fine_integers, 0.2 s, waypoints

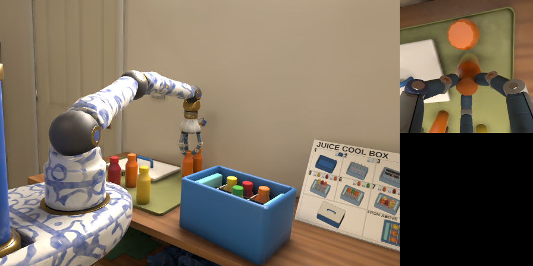R 698 97 141, 5 6 -100, -62 -78 -7, 28, tips 0 -22 146, 20 11 146, -19 11 146. Base. Camera -398 -620 493, 84 51 -20, 53 -85 6
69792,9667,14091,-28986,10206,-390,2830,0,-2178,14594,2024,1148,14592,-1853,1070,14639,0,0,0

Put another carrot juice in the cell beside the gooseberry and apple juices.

69768,9627,14255,-28983,10203,-401,1330,0,-330,13723,-384,-202,13223,503,-281,13171,-6,-15,-1
